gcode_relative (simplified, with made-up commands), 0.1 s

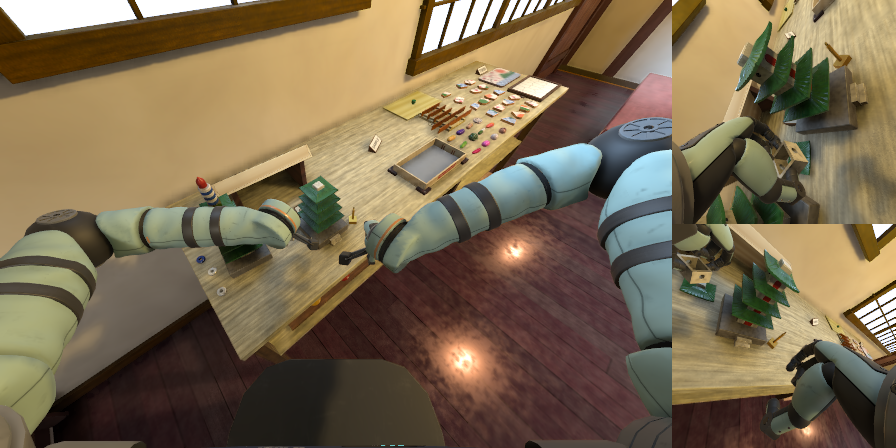R 420 -79 124, -1 0 -100, 100 -1 -1, 28, tips 13 11 91, 13 67 92, 5 37 62. L 479 129 98, 1 20 -98, -100 4 0, 16, tips 14 -18 91, 14 -58 92, 6 -37 54. Base. Head 0 46. Camera 141 0 596, 60 0 -80, 0 -100 0

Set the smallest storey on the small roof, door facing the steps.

T2 G91 G1 X0.3 Y0.1 Z7.4 A0.0 B-0.1 C-4.4 S1.4
T2 M100 (thumb) 0.1 1.1 0.0
T2 M100 (index) 0.0 -1.0 0.0
